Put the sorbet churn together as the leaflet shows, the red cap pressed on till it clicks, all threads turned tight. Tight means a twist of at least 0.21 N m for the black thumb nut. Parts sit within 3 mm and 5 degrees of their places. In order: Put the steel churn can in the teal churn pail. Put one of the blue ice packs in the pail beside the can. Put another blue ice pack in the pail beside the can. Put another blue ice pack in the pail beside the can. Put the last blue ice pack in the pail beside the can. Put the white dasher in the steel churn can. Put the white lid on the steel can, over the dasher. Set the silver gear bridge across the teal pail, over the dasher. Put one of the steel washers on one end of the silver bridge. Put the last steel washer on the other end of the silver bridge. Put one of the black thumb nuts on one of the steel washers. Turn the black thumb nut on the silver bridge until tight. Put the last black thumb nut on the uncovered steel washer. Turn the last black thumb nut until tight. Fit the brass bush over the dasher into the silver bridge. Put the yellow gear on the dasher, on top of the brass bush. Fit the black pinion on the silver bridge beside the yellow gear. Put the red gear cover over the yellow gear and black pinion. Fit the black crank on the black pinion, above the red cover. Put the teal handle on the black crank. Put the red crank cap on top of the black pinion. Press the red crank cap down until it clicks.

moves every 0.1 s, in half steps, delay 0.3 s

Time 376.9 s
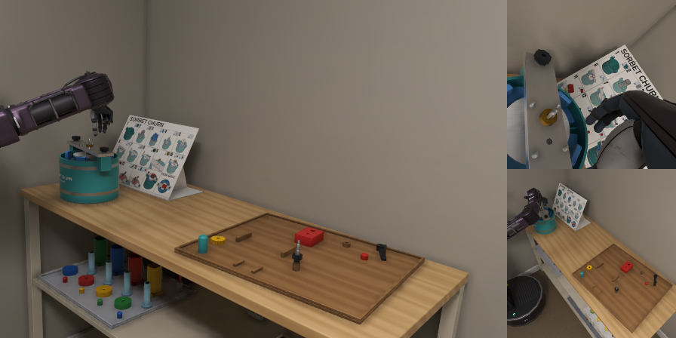C513 R373573676501600502511497599054t512506604i520573605m505572605r492534555l482533550e395528587

R606534413498534500500e531520410
R606534413498532500500e523516413
R608534413498532500500
R608534413500534500500
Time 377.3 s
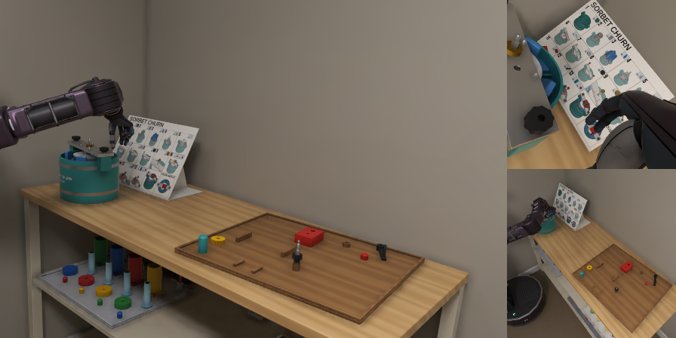C513 R395580659501600502532498595054t512506604i520573605m505572605r492534555l482533550e404532568

R608534413500534500500
R606534413498532500500e506526428
R608532413498532500500e502522437
R608532413498532500500e500524445
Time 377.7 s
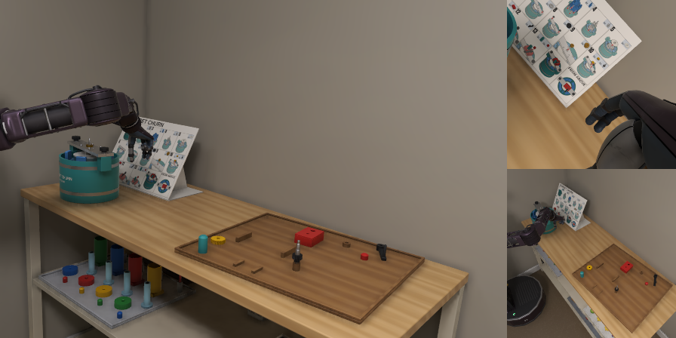C513 R417586642500600502553498585054t512506604i520573605m505572605r492534555l482533550e407537552

R608534413498534500500e499528451
R608536413498534500500e499524463
R608534415500534500500e498522469
R608532413500534500500e500522480
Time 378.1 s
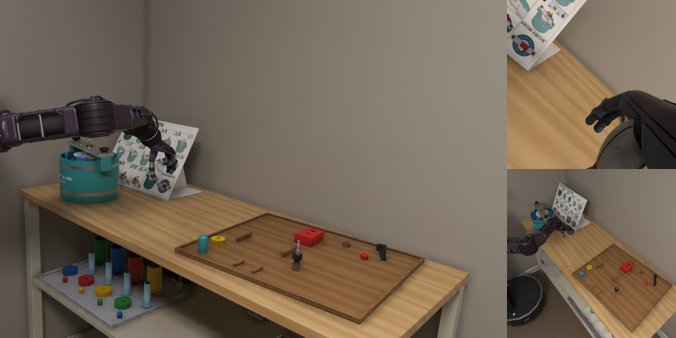C513 R438593625500600501570499572054t512506604i520573605m505572605r492534555l482533550e407542541

R608532413498532498500e500524488
R608536413498532498500e504522503
R606542416498532498500
R589564430500528498500
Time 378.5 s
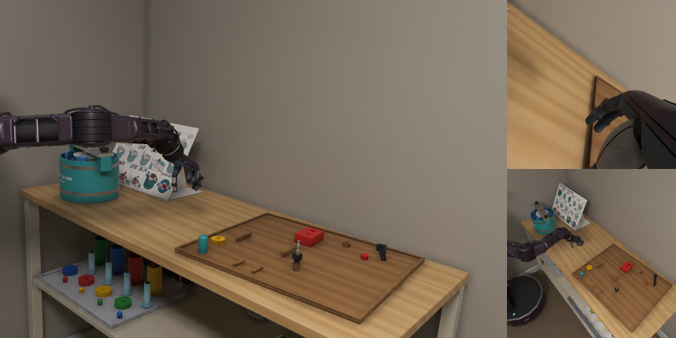C513 R460600608499600500584500554054t512506604i520573605m505572605r492534555l482533550e407546537

R567584448500520498500
R538584471500512498500
R514566489
R500538500
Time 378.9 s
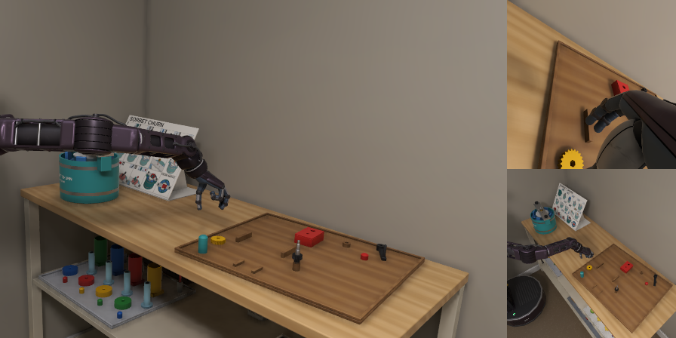C513 R480611592499600500593501536054t512506604i520573605m505573605r492534555l482533550e409554541

hold
hold
hold
hold
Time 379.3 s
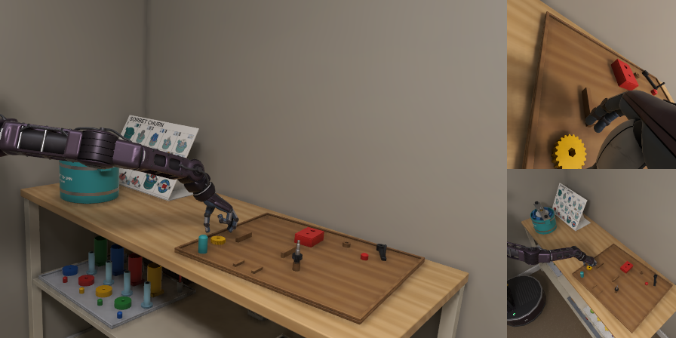C513 R483622589500600500594500533054t512506604i520573605m505573605r492534555l482533550e409559543

hold
R495496503
hold
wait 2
R498512502
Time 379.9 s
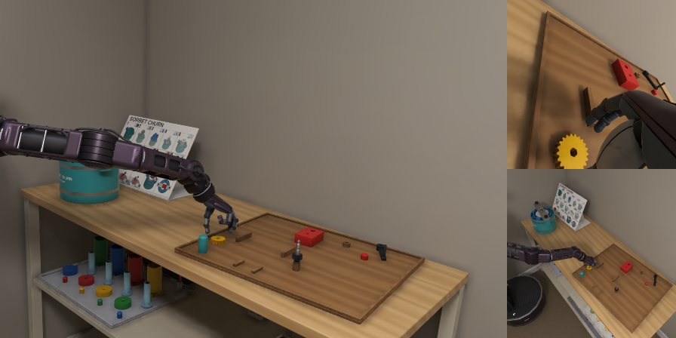C513 R483622590500600500594500533054t512506604i520573605m505573605r492534555l482533550e409559543

R498528502
R498536502
R496530499
R496518499
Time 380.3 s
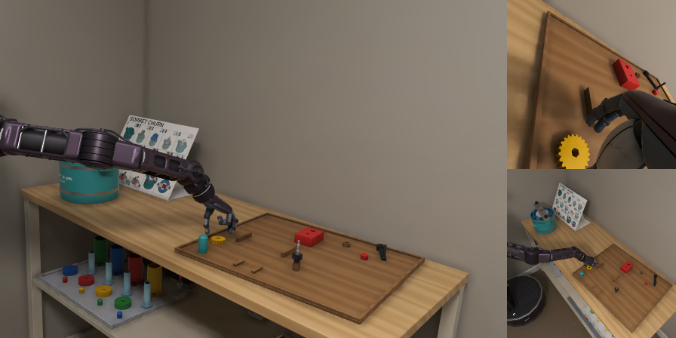C513 R483625590500600500594500533054t512506604i520573605m505573605r492534555l482533550e409560544

hold
hold
hold
hold
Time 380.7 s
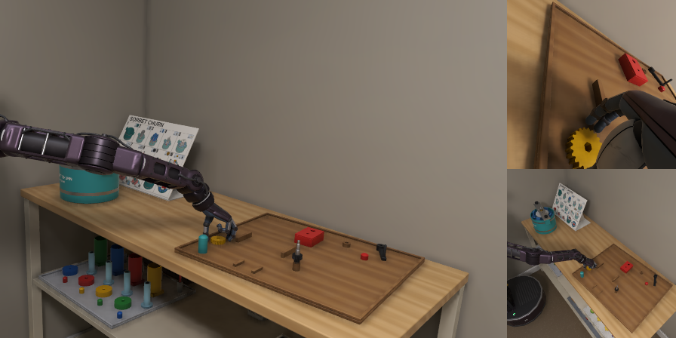C513 R483629590500600500594500533054t512506604i520573605m505573605r492534555l482533550e409563545

hold
hold
R498498498
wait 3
Rt500506500i500495500m500495500
hold
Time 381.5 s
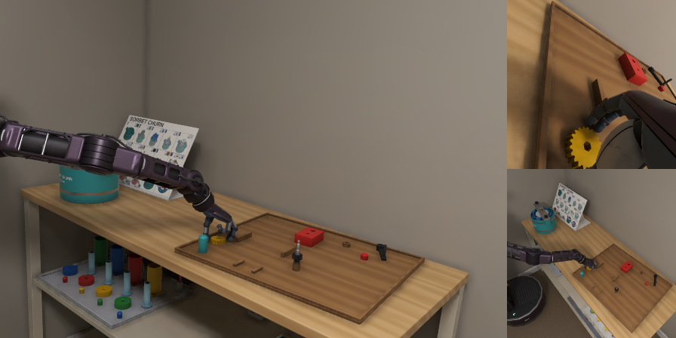C513 R483629590500600500594500533054t512506604i520573605m505573605r492534555l482533550e409563545

Rt500506500i500495500m500495500
Rt500505500i500495500m500495500
Rt500504500i500495500m500495500
Rt500504500i500495500m500495500
Rt500504500i500495500m500495500
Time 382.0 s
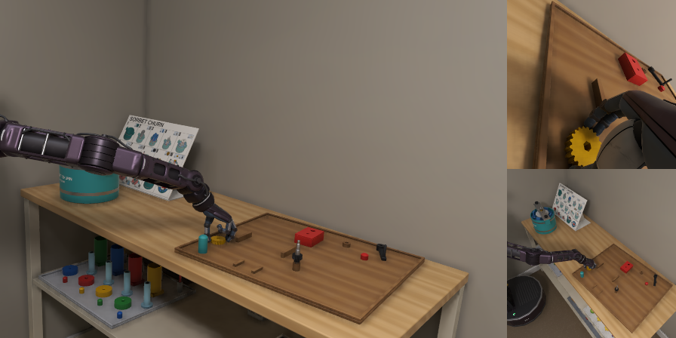C513 R483629590500600500594500533042t512512604i520567605m505567605r492534555l482533550e409563545

Rt500499500i500495500m500501500
Rt501507499i499497499m500497499l500500499
Rt501517497i499494499m500493498r500500498l500500498
R496494501
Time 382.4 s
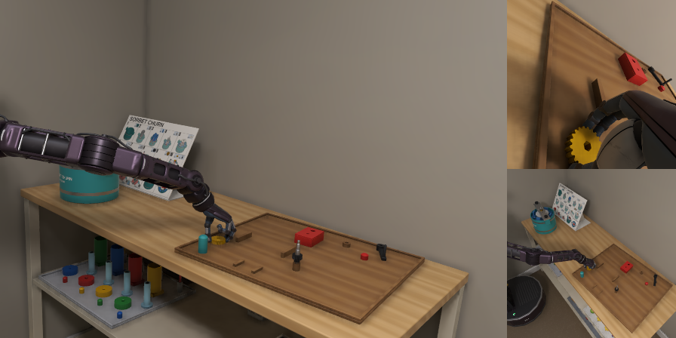C513 R483629590500600500594500533037t512513604i521563606m505563606r492534555l482533550e409563545

R496472501t501513498m500494499r500500497l501500498
R496454499t501514497i499492498m500493498l501500498
R496460499r500500498
R498480500r500500498l500500498
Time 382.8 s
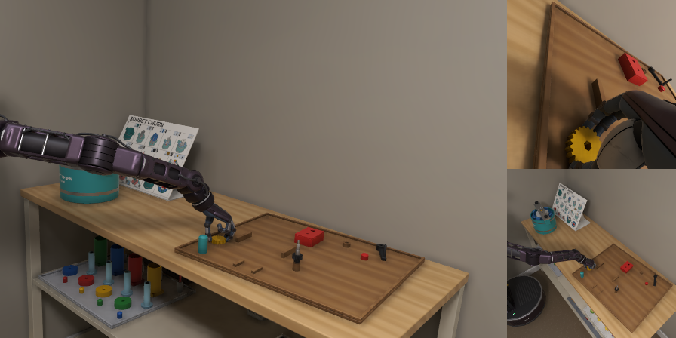C513 R483628590500600500594500533035t513515604i520563605m505563605r492534553l482533548e409562545

Ri499493499r500500498l500500498
R498498502
Rt501515497r500500498l500500498
hold
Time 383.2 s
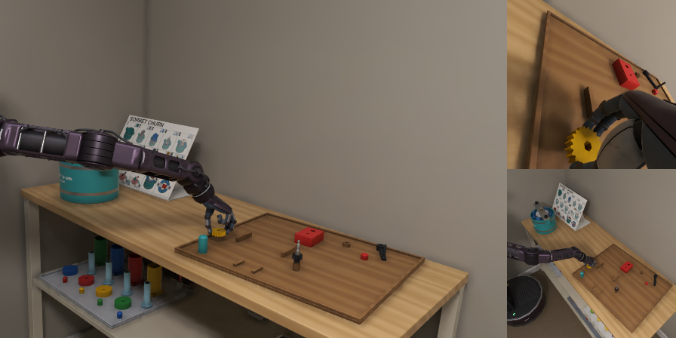C513 R483623590500600500594500533035t513515604i520562605m505563605r492533551l482533546e409559543

R496482499e502486498
R498456500r500501498l500501499
R481432513500498500500
R452418536500494500500
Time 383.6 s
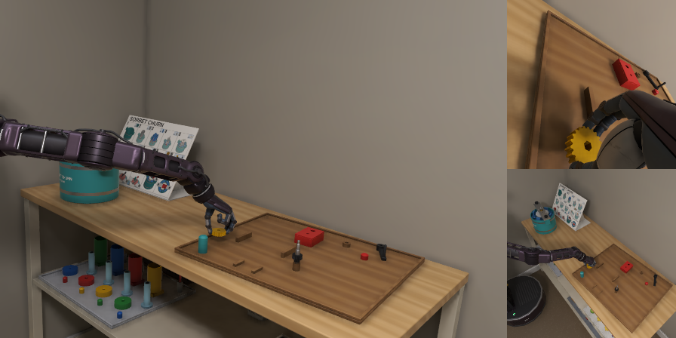C513 R483622590500600500594500533035t513515604i520563605m505563605r492533549l482533544e409559543

R421422560500488500500
R399436578498484500500t501517497i499492499m500492498r499501499l500501499
R388452586498482500500t501519496i499491498m500491497e496462497
R383458590500482502500t502521495i499490498m500490497
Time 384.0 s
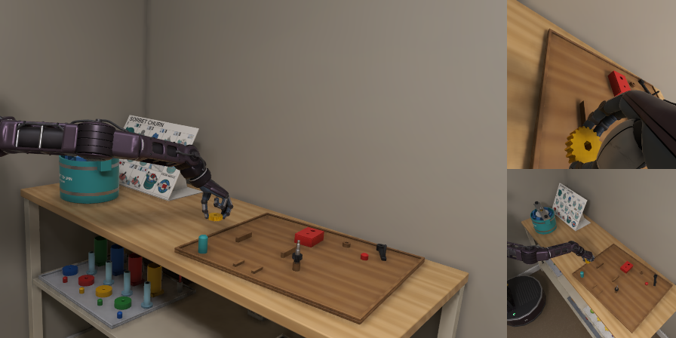C513 R476608596500600500593499537035t513515604i520562605m505563605r492534548l482534543e408551539

R383458590500482502500r500501500
R383458591500480502500
R385456592500480500500e500468543
R383458591500480500500e498464553
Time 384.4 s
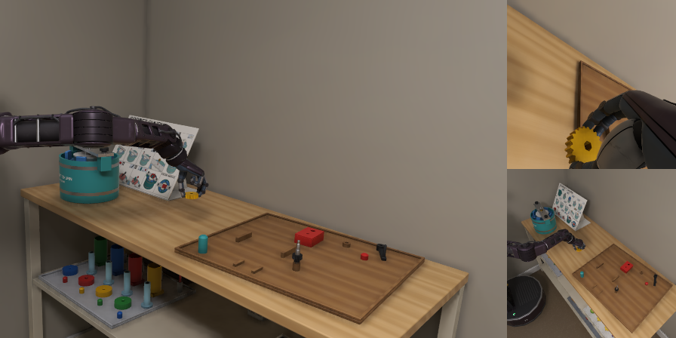C513 R454600612501600500588500547034t512516604i520562605m505563605r491535547l482535543e407544539

R385458590500482502500e497464560
R383458591500482502500e493464568
R385456592500482502500
R385458590500482500500
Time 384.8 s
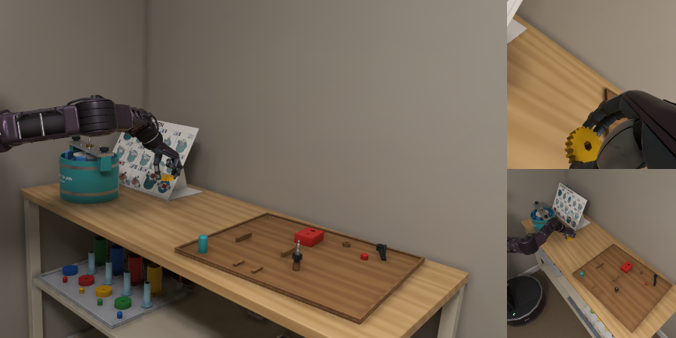C513 R432591630501600499581499558034t512516604i520562605m505563605r491536547l482535543e407538549

R385458588500482500500
R385458588500482500500e471464586
R385456588500480500500e462464591
R385456590500480500500e454464591
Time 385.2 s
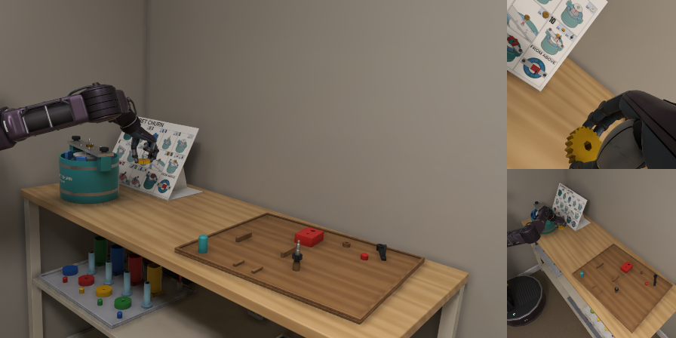C513 R410583647501600499574500567034t512516604i520562605m505563605r491536547l482535543e404531565

R385458590500482500500e440456590
R385458590500482500500e432456591
R385456588500482500500t502518496i499492498m500491498e428468588
R385456588500482500500t501515497i499493499m500493498e427484586
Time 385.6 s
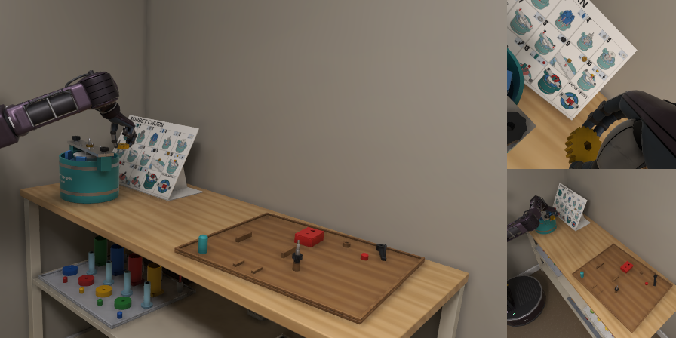C513 R388575665501600499565500576034t512516604i520562605m505563605r491536547l482535543e395524583

R388466586502482500500t501514497
R392480583502482500500t501517497i499492499m499492498
R417506561502486500500t502519495i499491498m499491497
R453534534t502521495i499489498m500489497e478532539
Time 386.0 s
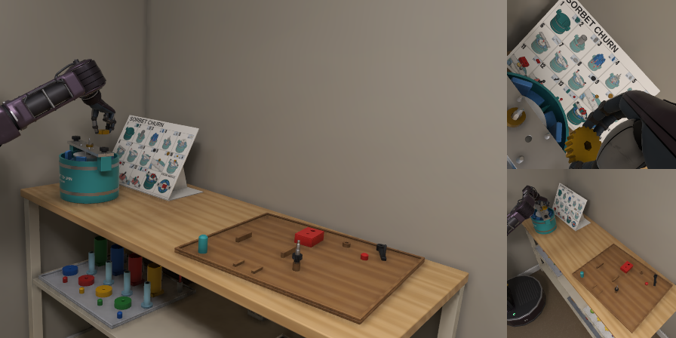C513 R366567682501600499555501584035t513515604i520563605m505563605r491536547l482535543e380519600

R486540510e503532517
R500526500t501514497i499493498m500493498
Ri498493499
R498500498
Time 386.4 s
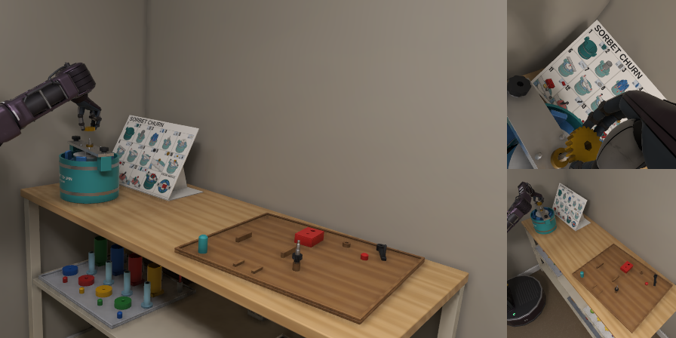C513 R355571690501600499550500587034t513516604i521562605m505563605r491536547l482535543e374524609

hold
R498502498
R500512500500496500500e509518504
R500524500e515532505
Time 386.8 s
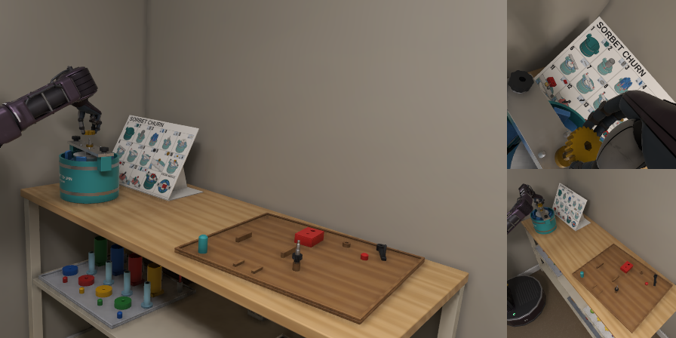C513 R355573690501600499550500587035t513515604i520563605m505563605r491536547l482535543e375525609

R500528500500496500500e516532503
R498524500
R496520499
R496518499
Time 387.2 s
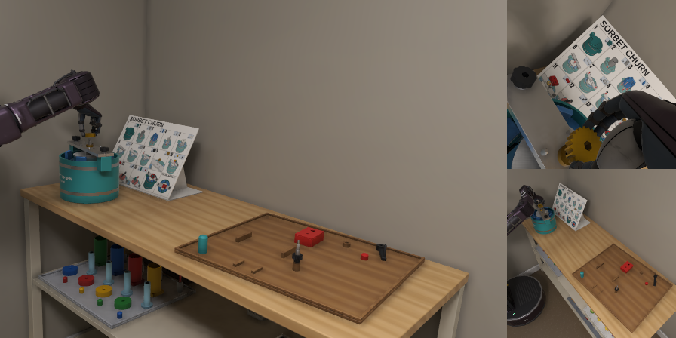C513 R356576690501600499548500588035t513515604i520563605m505563605r491536547l482535543e377530610

R498512500
R500508500
hold
hold
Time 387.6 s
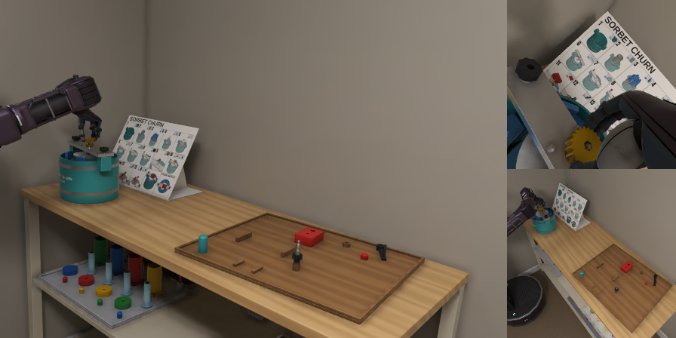C513 R356580690501600499548500588035t513515604i520563605m505563605r491536547l482535543e377532610

hold
Rt500514497
hold
R498500498
hold
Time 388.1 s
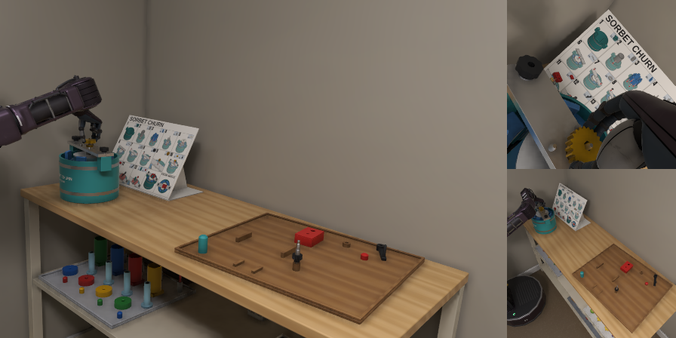C513 R356581690501600499548500588035t513515604i520563605m505563605r491536547l482535543e377532610

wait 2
R498504498502502502500
R498510498504504503500
hold
R496504499
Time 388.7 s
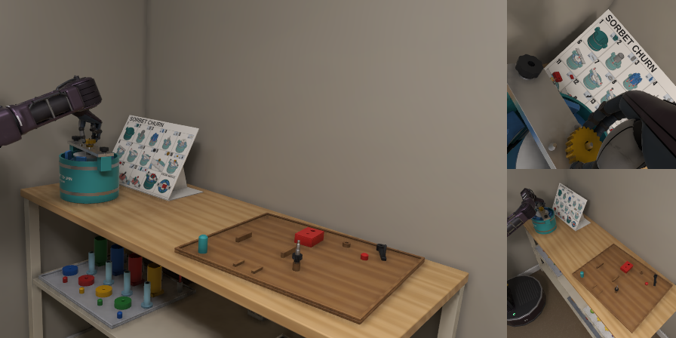C513 R356581690501600499548500588035t512515604i520563605m505563605r491536547l482535543e378532610

R496500499500502500500
hold
hold
hold
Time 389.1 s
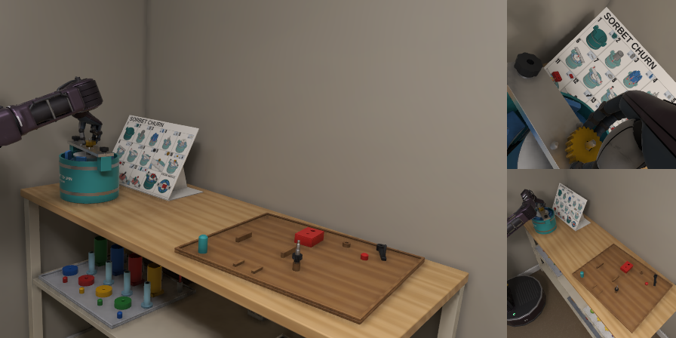C513 R356582690500600501549499587035t512515604i520562605m505563605r491536547l482535543e378533610

Ri500493499
Rt500507499i500497499m500497499
Rt500499500i500501500m500501500
Rt500498500i499503500m500502500
Rt500496500i499504500m500504500
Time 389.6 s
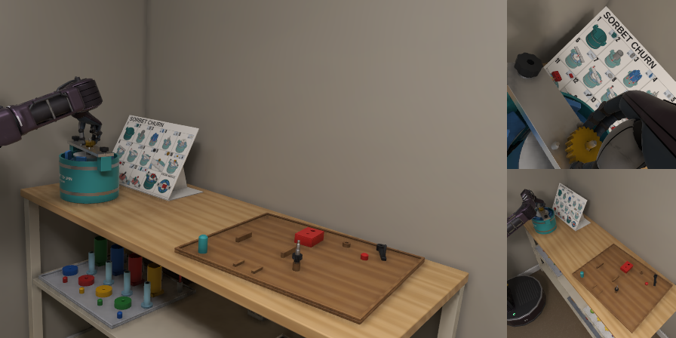C513 R356582690500600501550499587035t512515604i520563605m505563605r491536547l482535543e378533610

Rt500493500i500508500m500507500r500500501l500499502
Rt501494500i500506500m500505500r500499503l500499503
Rt501497500r500497504l501498505
Rm501501500r500499505l500500503
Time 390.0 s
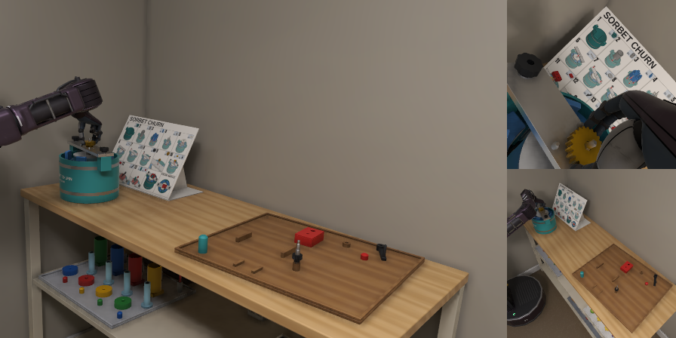C513 R356582690500600501550499587043t512511604i519567605m505567605r491536547l482535543e378533610

R498490500l500500503
R498474500r500500503l500500502
R498462500r500500502
R498462500r500500502
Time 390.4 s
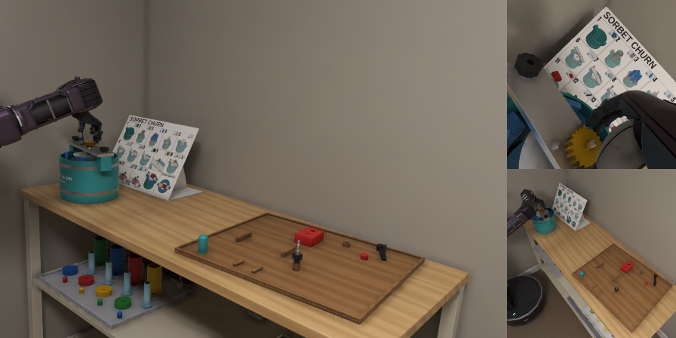C513 R356582690500600501550499587050t513508604i520571605m505571605r492534552l482534547e378533610

R498472500l500500501
R498486500
Rr500500501
hold
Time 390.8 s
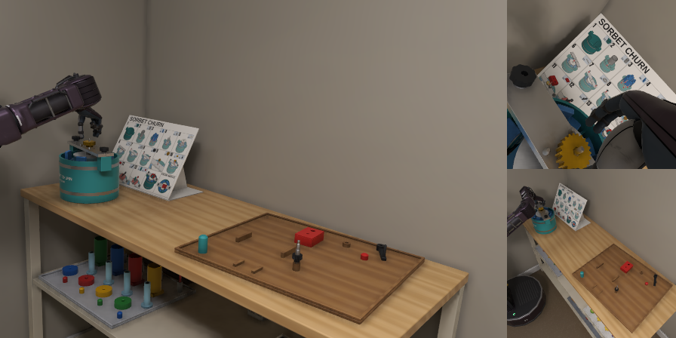C513 R356575690500600501550499587050t513508604i520571605m506571605r492534555l482533549e377530609

hold
Rl501499501
B501494500
B503485499
B505475499
R505498493 B507466499
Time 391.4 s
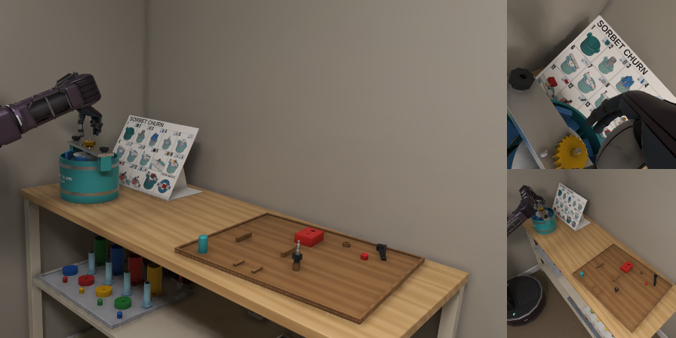C513 R356575690500600501550499587050t513508604i520571605m506571605r492534556l482533550e378530609

B509457499
B510450498
B511444498
B513439498
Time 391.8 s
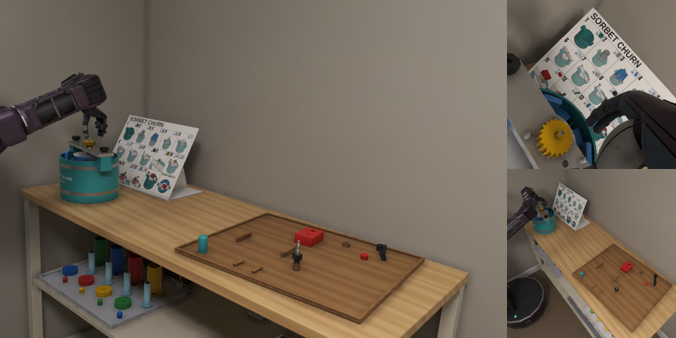C513 R365575683500600501550499587050t513508604i520571605m506571605r492534556l482533550e389530600

B514435498
B513434498
B513432498
B513433498
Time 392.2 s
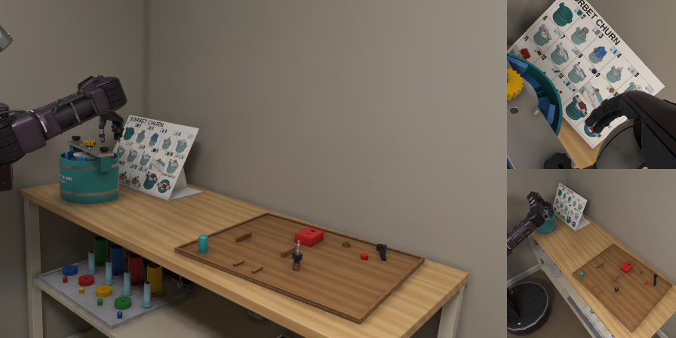C513 R386575667500600501551499586050t513508604i520571605m506571605r492534556l482533550e410530584

B513435498
B512441498
B512445498
B510452499
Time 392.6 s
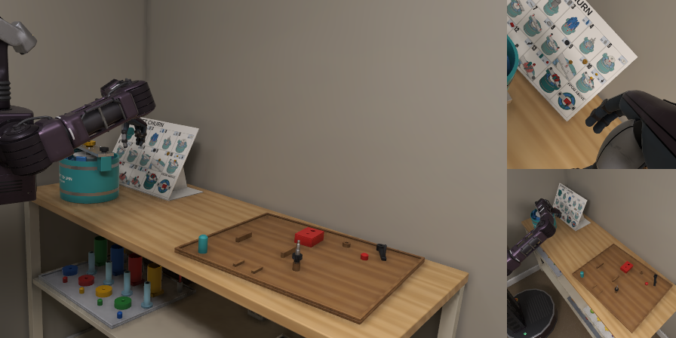C513 R410575649500600501551499586050t513508604i520571605m506571605r492534556l482533550e433530566

B508460499
B506469499
B505478499
B503488500
